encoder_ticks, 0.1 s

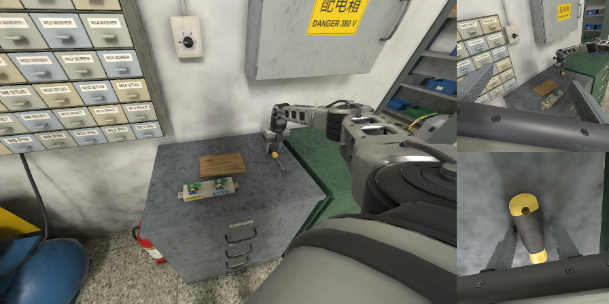R joints 70 62 -89 45 -84 71 7, 449 -582 15, 0 0 -100, -42 -91 0, 49. L joints 38 55 27 117 -55 81 -32, 331 255 512, 39 -92 -7, -87 -33 -37, 110. Torso joints 466. Base. Head -37 40. Camera 108 -51 499, 61 -46 -64, -60 -80 0
2839,2759,1032,2561,1092,2855,2123,49,2486,2670,2353,3381,1425,2967,1681,110,466,0,0,2048,1627,2503

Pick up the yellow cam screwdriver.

2838,2757,1032,2560,1092,2854,2124,9,2485,2669,2353,3381,1425,2967,1681,110,466,0,0,2048,1628,2503
